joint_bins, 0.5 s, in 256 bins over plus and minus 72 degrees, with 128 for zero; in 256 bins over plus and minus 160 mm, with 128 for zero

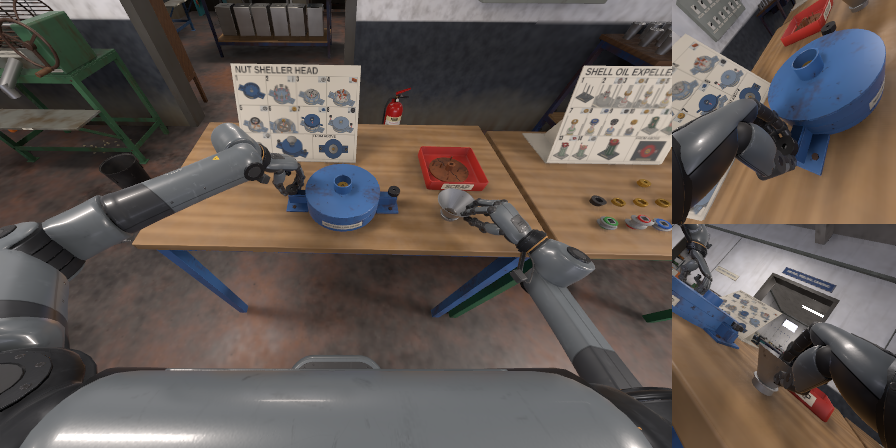R joints -20 43 4 92 -34 40 72, 512 -371 53, 64 40 -65, 56 34 76, 0, tips 17 37 124, 24 53 125, 6 54 125, -13 40 66. L joints 46 60 -52 107 66 -53 8, 606 137 64, 0 0 -100, -71 71 0, 26, tips 16 -26 123, 26 -69 125, 6 -68 124, -13 -41 57. Torso joints 626. Base. Head 0 54. Camera 124 0 551, 58 0 -81, 0 -100 0

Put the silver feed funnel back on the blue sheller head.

126 132 130 133 128 125 132 0 130 142 121 127 119 124 128 121 123 128 128 124 128 128 128 128 128 128 128 31 128 128 128 128 128 128 128 128 128 128 128 128 128 128 128 128 128 128
